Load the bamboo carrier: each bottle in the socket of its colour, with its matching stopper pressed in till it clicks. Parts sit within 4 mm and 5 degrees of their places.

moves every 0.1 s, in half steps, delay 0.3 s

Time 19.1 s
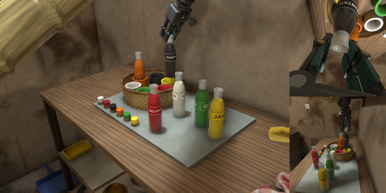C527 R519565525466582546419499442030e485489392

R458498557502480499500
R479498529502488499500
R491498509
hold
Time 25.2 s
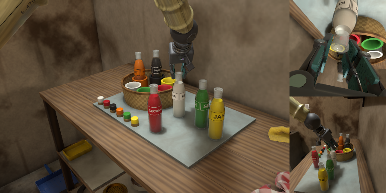C527 R527591482498582557400500497030e487469363

hold
R498478501
R496454502
R484422504500496500500
R470402507499494498500
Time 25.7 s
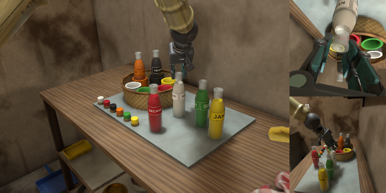C527 R527591481498582557400500497030e487469363

R457394516501494497500e441446495
R445404529502494499500e440452503
R433426545500494500500
R425446559500494500500
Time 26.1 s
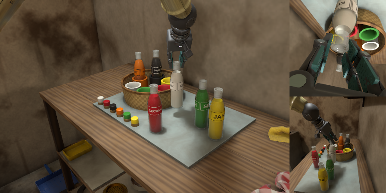C527 R524577482497582557400500495030e481461361

R418472567500492500500
R418488571502492499500
R418500576502494499500
R419508578500494500500
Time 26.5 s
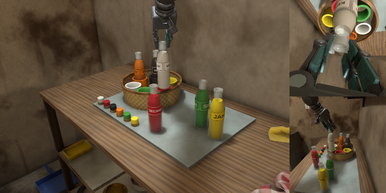C527 R510561491494582557400500490030e468453365

R422516574500494500500e465514566
R428518568500494500500e468516563
R438516558500494500500e476518552
R452512546500494500500e483518541
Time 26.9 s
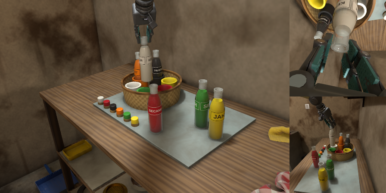C527 R492561508492582557401500485030e460454377

R474504523e491510521
R493500504500498500500e498502505
R501496497e502500499
Re502500499
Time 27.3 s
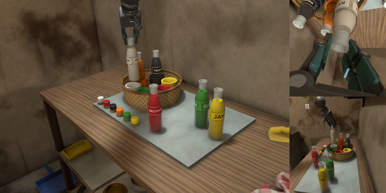C527 R479565521489582556402500481030e454457388

hold
hold
R501512497
R501530497
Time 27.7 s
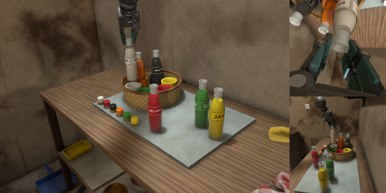C527 R478565522488582556402500480030e454458389

R500546500
R500550500
R499558498
R499560498
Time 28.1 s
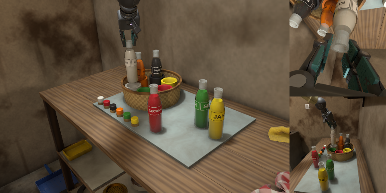C527 R478569522488582556402500480030e456459390

R499552498
R499536498
R499520498
R497510499
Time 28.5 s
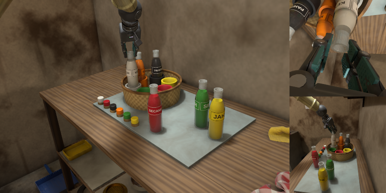C527 R478581522489582556402500480030e460465393

hold
hold
R500504500500500500524
hold
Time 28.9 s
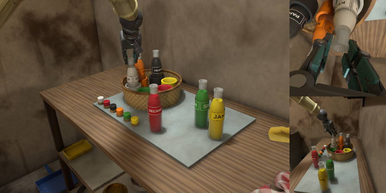C527 R478587522488582556402500480030e463468395

hold
hold
hold
hold
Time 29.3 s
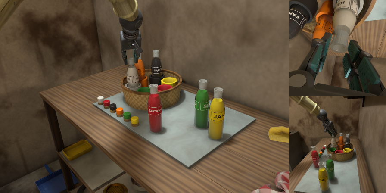C527 R478588522488582556402500480044e463468395

hold
hold
R498500501
hold
hold
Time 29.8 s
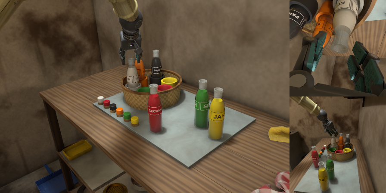C527 R478588522488582556402500480054e463468395

R500500500
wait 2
R500472500
R500446496e476470485
R506442474
R515458451
R530474425
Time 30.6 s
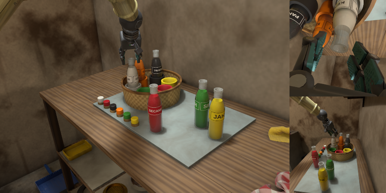C527 R478586522488582556402500480054e462468394

R537486405
R535496397
R534502395
R536508394
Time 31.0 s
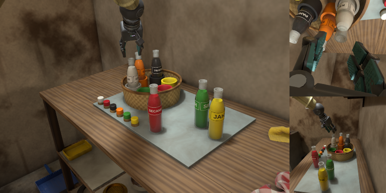C527 R481576512489582556402500480054e462460384

R539512395
R539514395
R536516394e528494417
R535516397
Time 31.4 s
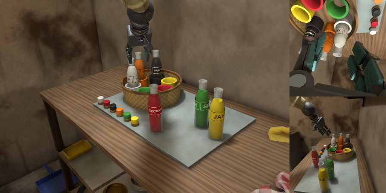C527 R489576489489582557402500480054e471455365

R533516401
R529516414
R521516434
R512508467
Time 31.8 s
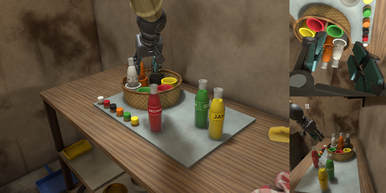C527 R497580467489582557402500480054e478454346

R502502492
hold
hold
hold
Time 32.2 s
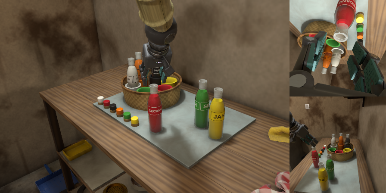C527 R502582452488582557402500480054e483455333

hold
hold
R500498500
hold
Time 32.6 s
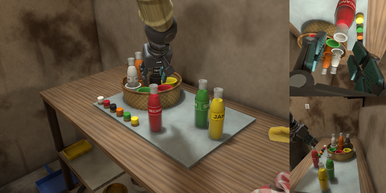C527 R502582452488582556402500480054e482455334

hold
hold
R498516508
R495534516
R496540518
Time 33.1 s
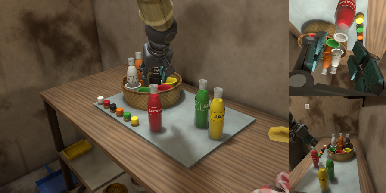C527 R502582452488582556402500480054e482455333

R497534515
R498522508
R497510504
hold
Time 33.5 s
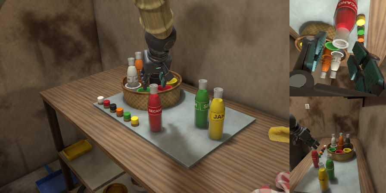C527 R502589455488582556402500480054e485458337

hold
R499500498500500500460
R499500498500500500460
R498500501500500500460
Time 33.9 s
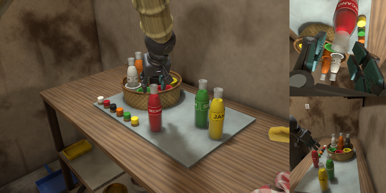C527 R502591456488582556402500480054e487460339

R498498501500500500465
hold
hold
hold
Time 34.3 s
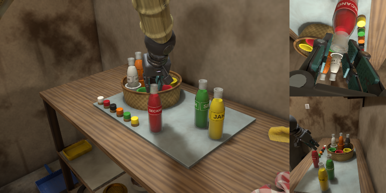C527 R501591456489582556402500480030e487460339

hold
R500478500
R500456504
R503438523
R508430545
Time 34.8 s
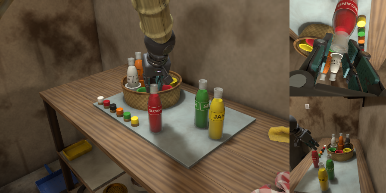C527 R501591456488582556402500480030e487460339

R516428568e464476542
R518432581e467484556
R519438590
R521448593
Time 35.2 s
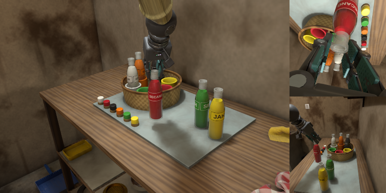C527 R503578463488582556402499480030e481455340

R522460600
R520474601
R520488596
R519498590
